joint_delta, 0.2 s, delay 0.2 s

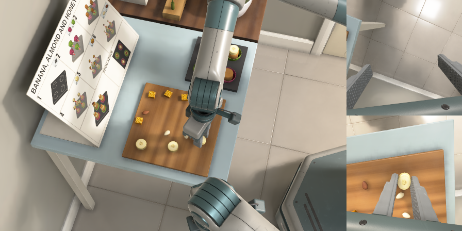R joints 102 41 -112 105 -85 74 -71, 600 -232 59, 0 1 -100, 74 67 1, 25. L joints 107 18 -92 73 104 -98 56, 688 79 260, 0 0 -100, 0 100 0, 128. Torso joints 595. Base. Camera 802 283 1307, -10 -44 -89, -96 27 -2

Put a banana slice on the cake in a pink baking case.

R547668472566493531399499 L500500500499500500499500
